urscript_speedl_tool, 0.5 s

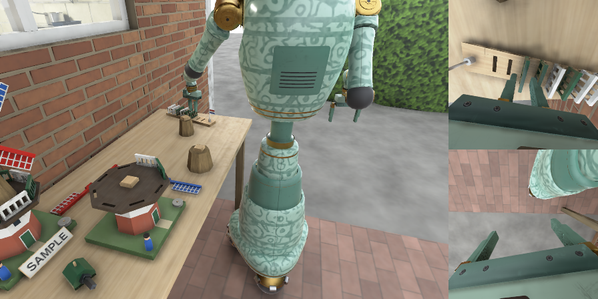R 579 515 1143, 0 100 -1, -100 0 4, 110. L -195 590 1472, 0 100 0, -84 0 54, 28. Base. Camera 1402, 0 51 86, 100 1 0

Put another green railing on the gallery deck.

speedl(in_tool([0.000, 0.000, 0.000, 0.00, 0.00, 0.00]), a=5) # right
rq_move(0) # right
speedl(in_tool([0.000, 0.000, 0.032, 0.00, 0.00, 0.00]), a=5) # left
rq_move(191) # left
set_base([0.000, 0.000, 0.000])
